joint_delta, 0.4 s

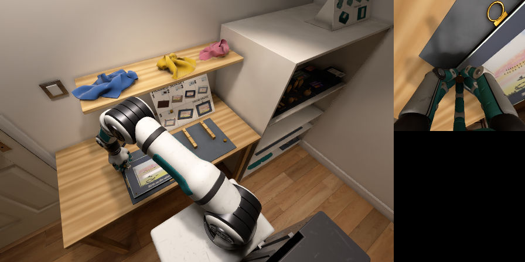R joints -23 58 82 0 39 -145, 618 242 47, 0 0 -100, -98 21 0, 18, tips 0 -17 148, 17 -6 147, 11 14 148, -9 14 148, -16 -4 148. Torso joints 769. Base. Head -32 50. Camera 8 148 911, 54 -34 -77, -53 -85 0

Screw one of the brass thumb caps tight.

R501501501502498981483t500509494i487505493m491489492r507489491l515504491 B500500500 E501500
